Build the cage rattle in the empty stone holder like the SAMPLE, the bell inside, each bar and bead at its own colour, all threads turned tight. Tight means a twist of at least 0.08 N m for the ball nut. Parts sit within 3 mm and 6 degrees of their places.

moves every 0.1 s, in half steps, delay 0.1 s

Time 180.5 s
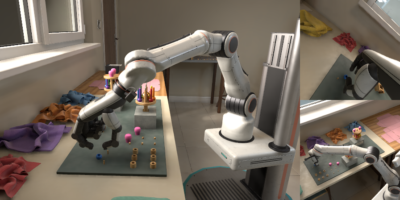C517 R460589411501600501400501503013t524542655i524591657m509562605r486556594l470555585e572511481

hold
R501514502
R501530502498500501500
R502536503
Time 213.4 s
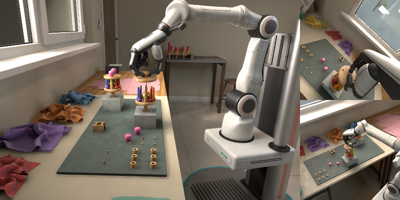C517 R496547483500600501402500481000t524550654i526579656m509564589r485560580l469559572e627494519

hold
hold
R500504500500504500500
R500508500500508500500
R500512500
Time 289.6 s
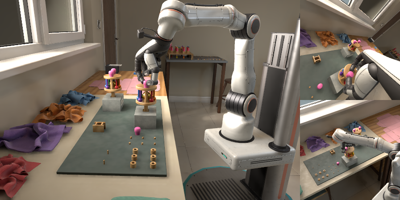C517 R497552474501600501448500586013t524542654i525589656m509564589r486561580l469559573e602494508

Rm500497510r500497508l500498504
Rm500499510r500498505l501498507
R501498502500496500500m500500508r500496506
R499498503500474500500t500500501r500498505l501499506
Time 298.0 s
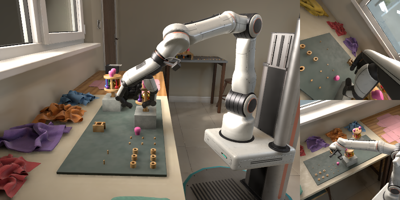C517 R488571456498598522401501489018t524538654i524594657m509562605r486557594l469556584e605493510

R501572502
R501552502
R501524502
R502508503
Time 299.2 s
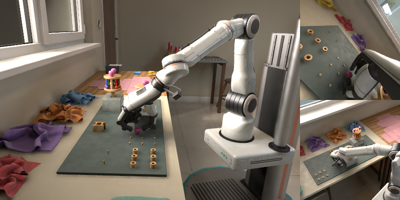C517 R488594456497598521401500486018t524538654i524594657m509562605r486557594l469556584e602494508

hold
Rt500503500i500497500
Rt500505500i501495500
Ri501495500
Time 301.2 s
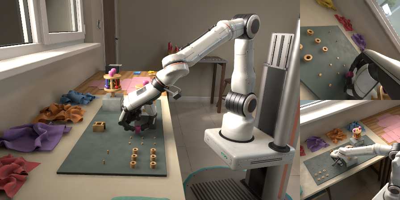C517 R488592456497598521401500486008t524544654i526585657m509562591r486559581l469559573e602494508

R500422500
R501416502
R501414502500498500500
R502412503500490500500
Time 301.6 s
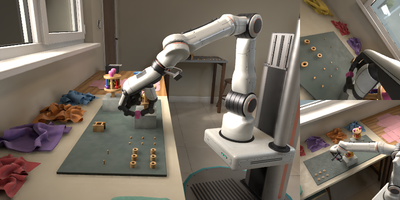C517 R488575456497598521401500486009t524544654i526585657m509564590r486560580l469560572e605493511

R504412507502480499500
R506408516502472499500
R507412524499468498500
R510414537499466498500
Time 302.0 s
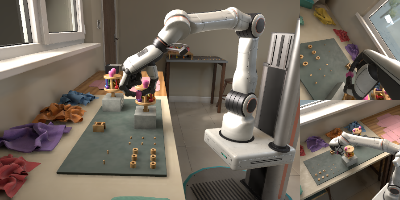C517 R489556458494598521405500470009t524544654i526585657m509564590r486560580l469560572e610493514

R512418547500464500500
R513424556500464500500
R514430565500464500500
R516442574499464498500
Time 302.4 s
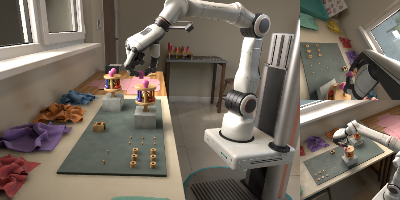C517 R491539468488598519416500446009t524544654i526585657m509564590r486560580l469560572e617493518

R518458582499464498500
R518486584500466500500
R517514580500466500500
R512546557501472497500
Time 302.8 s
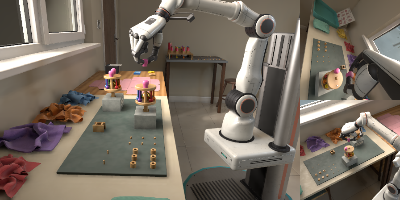C517 R494533485483597514433499425009t524544654i526585657m509564590r486560580l469560572e623493517

R504566528501480497500
R501568509502490496500
R502552503
R501526502502500499500
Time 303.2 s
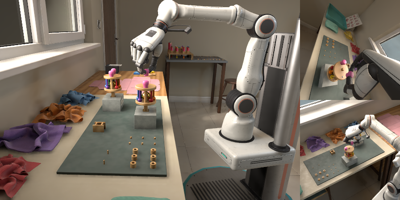C517 R495545490483598512444500417009t524544654i526585657m509564590r486560580l469560572e624493516

hold
hold
R503512501
R503524501499500503500
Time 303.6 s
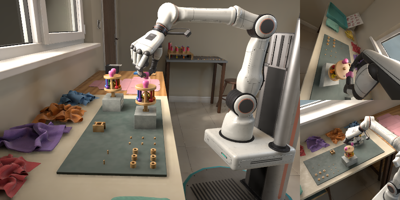C517 R495547491483598513444501417009t524544654i526585657m509564590r486560580l469560572e624493516

R500524500
R500516500
R501508502
hold
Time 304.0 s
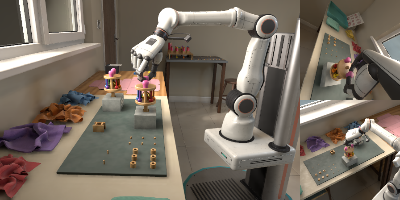C517 R495552490482597513444500417008t524545654i526585656m509564590r486560580l469560572e625494516

hold
hold
R500502500500524500500
R500504500502548499500
R500504500502556499500t502505499i500495499m500500499r500501499
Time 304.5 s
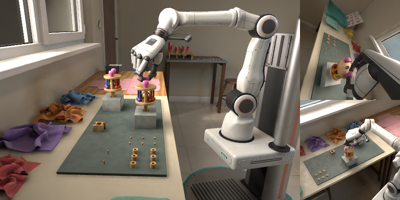C517 R495552491483598514438500421008t524544654i526585656m509564590r486560580l469560572e626494516

R500504500500556500500
R500504500501556502500
R500504500501554502500
R500504500501556502500
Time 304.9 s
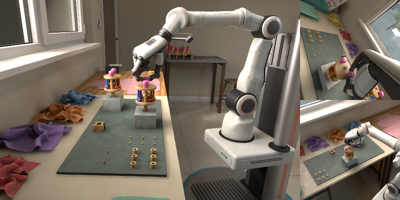C517 R496552491490598519412500453009t524544654i525585656m509564589r486561579l469560572e630495519

R498504501502560499500
R498504501503562501500
R498504501503566501500
R501504502503568501500
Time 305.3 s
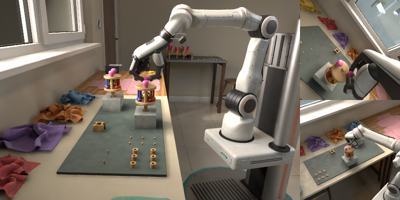C517 R496552491499598521400500495009t524544654i525585657m509564589r486561579l469560572e626494521

R498504501503566498500
R498504501503566498500
R498504501503568498500
R501504502502568499500
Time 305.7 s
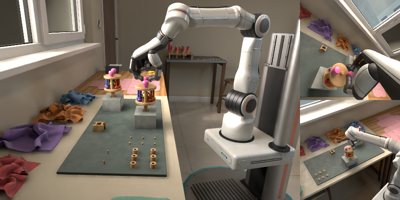C517 R497552491508598519409499543009t524544654i525585657m509564589r486561579l469560572e615493517

R501504502501568497500
R500504500502564496500
R500504500502542496500
R500504500500518500500t501504499i501496499
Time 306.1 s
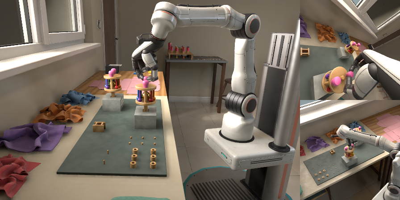C517 R497552491516598513440499580009t524544654i525585657m509564589r486561579l469560572e601494509

R505502504488502515500t500502500i500499500
R509502503478496532500t500499500i500501500
R509500503483496528500i500501500
R506500501492494513500t500498500i500501500
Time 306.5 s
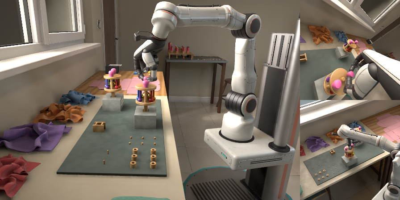C517 R497552491506600504445500584010t524544654i525586657m509564589r486561579l469560572e607493512

R498500501497460502500t500498500i500502500
R498500504500424500500t500495500i499506500m500499502r500499501l500499501
R501496504498414501500t500495500i499507499m500499508r500500505l501498505
R501496502498418501500t500498500m500499508r500498505l500498504
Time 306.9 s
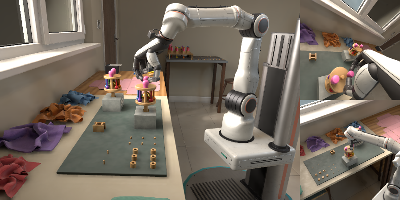C517 R497553491502600501423500564015t524541654i525589657m509563589r486560580l469560572e617493518

R498496501498424504500m500500509r500498509l501498507
R498498501498432504500m500500508r500498507l500500505
R499496503498440504500m500499507r500500505l500501504
R499496503497444502500r500500503l500500502
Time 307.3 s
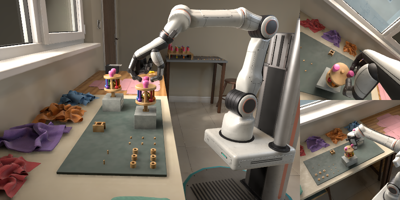C517 R497553491501600502401501513019t524538654i524594656m509562601r486558589l469557580e628494520

R498496501497444502500m500500502r500500503l500499502
R498498501498444501500
R498498501498444501500r500499501l501499501
R498498501498442501500l501499501
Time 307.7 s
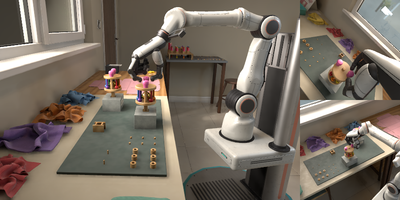C517 R496553491501600502404501471018t524538654i524595656m509562605r486558593l469557583e629494518

R497498499498440501500l501499501
R497498499497438499500l501499501
R497498499497436499500
R500500500497448499500t500505500i501495500
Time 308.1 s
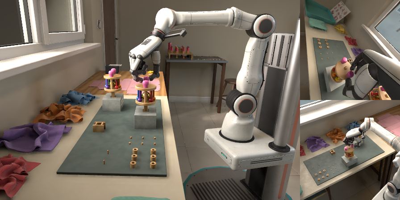C517 R496553491499600502426501433018t524538654i524595656m509562605r486557594l470555584e620493516

R500500500
Ri500495500
R501498502499502498500t500502500i500495500
Ri500495500
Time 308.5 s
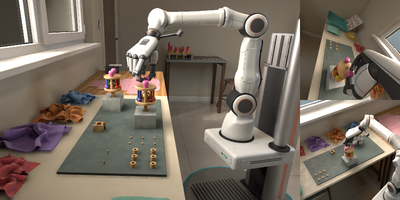C517 R496553490499600501443500418012t524543654i525590656m509562605r486557594l470555584e614493516

R501498502500504500500t500497500i501495500
R501498502500514500500t500500499i500499499
R501498502500532500500t500504498i500498498m500500497r500501497l500501498
R503498501500548500500t500506498i500498498m500499495r500500496l501501496
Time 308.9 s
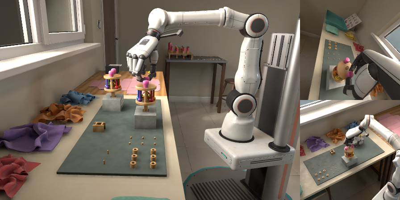C517 R496553491500600501439501420011t524541655i525586657m509562605r486557594l470555584e615493516

R503498501500556500500t501505499m500500495r500500496
R504500502501558502500t501505499i501496499m500500495r500500496l501501496
R504500502501560502500m500500496r500500496l501501497
R503500501501560502500m500500496r500501496l500501497
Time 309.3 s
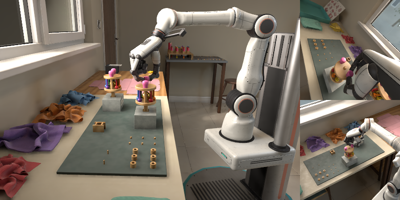C517 R496553491501600501414501450008t524544654i525586656m509562599r486557589l470556580e625494516

R502500499501558502500t501505499i500495499m500500496r500501496l500501497
R503500501503556501500m500500496r499501496l500501497
R503500501503556501500m500500496r499501496l500501497
R503500501502560499500
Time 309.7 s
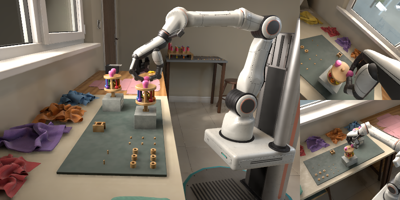C517 R496552491500600500400500491008t524544654i525585656m509562594r486558583l470558575e630494519

R502500499502564499500m500501497r500502498l500501498
R502500499503568501500
R502500499503570501500m500502498r500502499
R502500499503572498500
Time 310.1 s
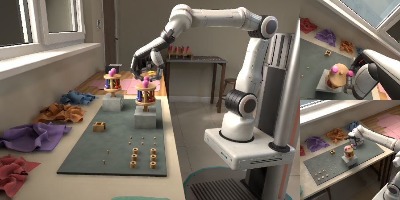C517 R497552491500600500407500537008t524544654i525585657m509563590r486560580l469559573e626494521

R502500499502572496500
R502500499503560498500
R500502500502544499500i501496498r499501499
R500502500501524497500t500502499i500498499r500500499
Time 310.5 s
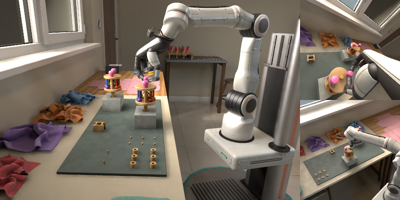C517 R497552491499600500437499577009t524544655i525585657m509564589r486560580l469559572e614493517

Rt500499500i500501500r500499500
Ri500501500
Rt501498500i500502500
Rt500497500i499502500r500501500
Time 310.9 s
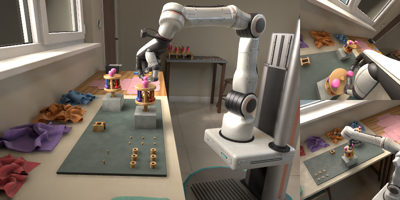C517 R497552491500600500445500584011t523543655i525587657m509564589r486560580l469559572e611493515

Rt500495500i499505500m500500501r500500501l500500501
R501498502i499507500m500499507r500497504l500499502
Rt500498500m500499508r500498508l501497507
Ri500502500m500500508l501498504
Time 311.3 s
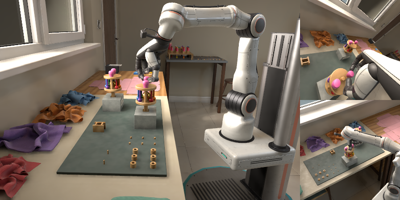C517 R497553491500600500445500584018t524538655i524592657m509563591r486559582l469559573e611493515

Rt500501500m500500508r500500504l501498507
R501498502500482500500m500499507r500500503l501499506
R499498503500442500500m500499505r500500503
R501496504500416500500r500500503
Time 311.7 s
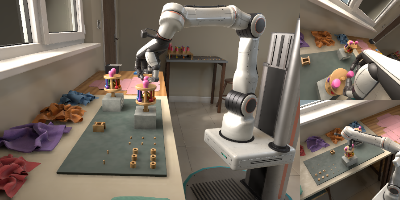C517 R497553491501600501441500581019t524539654i524595657m509562603r486557589l470556582e612493515

R502496503498414501500r500500503l500500501
R500498500498422504500m500500501
R498498501498428504500
R498496501497436502500
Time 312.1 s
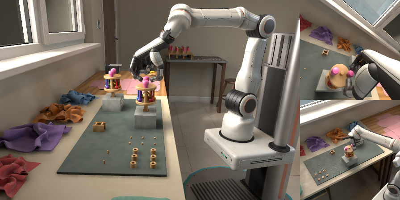C517 R497553491502600502405501533018t524539655i524595657m509562605r486558593l470556584e626494521

R499496503497442502500
R498498501498442504500
R498498501497442502500
R498498501498444501500
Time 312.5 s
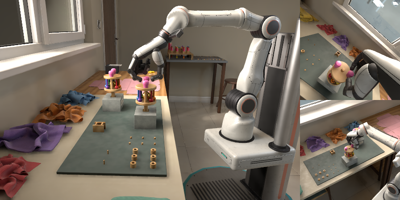C517 R497553491501600502401501487018t524539655i524595657m509562605r486558593l470556584e630494519

R498498501498446501500
R497498499498444501500
R499498498497440499500
R500498500497438499500
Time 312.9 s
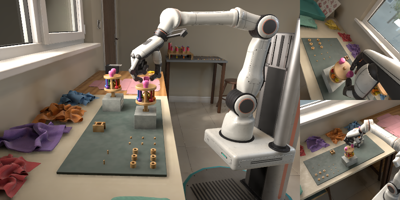C517 R496552491500600502415501448018t524539655i524595657m509562605r486558593l470556584e625494516

R498498501497440499500t500502500i500497500
R497500499497460499500t501505500i501495500
Ri501495500
R503500501499502498500i500495500
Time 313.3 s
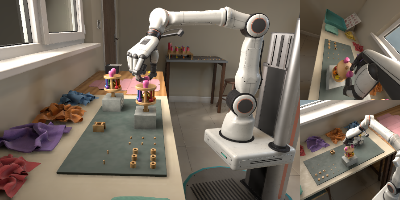C517 R496553491499600502442500419014t524541655i525592657m509562605r486558593l470556584e615493516

Rt500502500i500495500
Rt500502500i501495500
R500498500500506500500t500498500i500499499
R501498502500522500500t500500499i500498498m500500499r500500499l500500499
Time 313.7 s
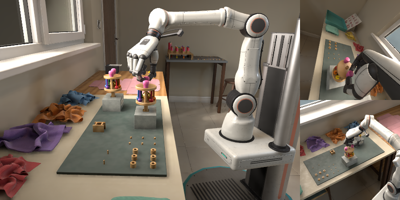C517 R496553491499600501441500419009t524544655i525587657m509562605r486558593l470556584e615493516

R501498502500542500500t500504498i500496498m500499495r499500496l501500496
R503498501500554500500i501496498l501501496
R504498502500558500500t501506498i501495498m500500495r500500496l501501496
R504498502501558502500m500500495r500501496l501501496
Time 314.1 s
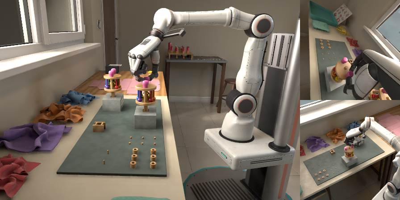C517 R496553491500600501422501438008t524544654i525585656m509561601r486557590l470556581e622493516

R503498501501558502500m500500496r500501496
R503498501501558502500m500500496r500501496l500501497
R503498501501558502500m500500496r500501496l500501497
R503498501503556501500m500500496r500501496l500501497
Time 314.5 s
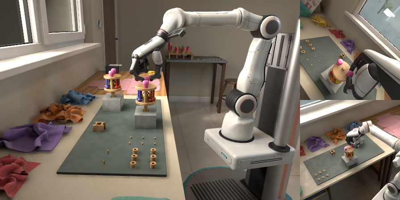C517 R496553491501600500403501477008t524544654i525585656m509561595r486558585l470557577e629494518

R503498501503560501500m500501496r499501497l500501497
R503498501503564501500
R503498501503568501500m500502498r499502498
R502498499503570501500
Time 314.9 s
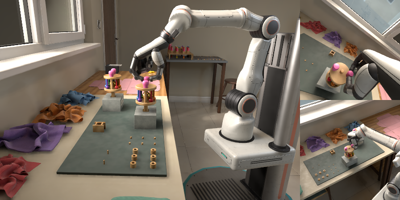C517 R497552491500600500402500522008t524544654i525585656m509562590r486559581l469559573e629494521

R502498499502572499500
R502498499502572499500
R500498500503566498500
R500498500502552496500
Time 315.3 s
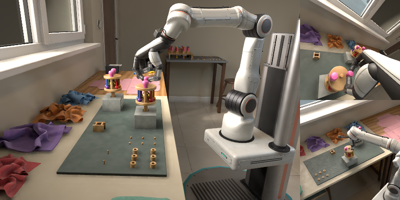C517 R497552491499600500427500568009t524544654i525585656m509564589r485561580l469559573e618493519

R500498500501534497500
hold
R501498502501504497500t500503499i500497499
R501498502501498497500t500501500i500499500
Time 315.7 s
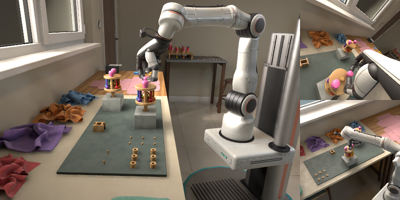C517 R497552491500600500448499585009t524544654i525585656m509564589r485561580l469559573e610493514

R501498502500496500500t500499500i500501500
R503498501500496500500t500498500i500502500
R501500502500478500500t500498499i500502499
R499500503500440500500t500497500i500503500
